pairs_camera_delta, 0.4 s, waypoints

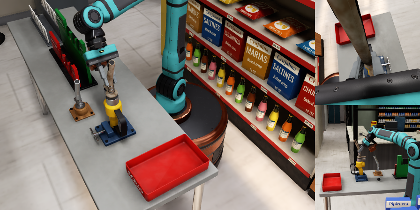R -168 -84 1137, 32 94 14, -86 35 -37, 20. Camera 1789, -1 -74 -68

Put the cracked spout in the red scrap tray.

position x=+20 y=-16 z=-42 rotation rx=+0.2 ry=-0.3 rz=+0.3 grip=-20
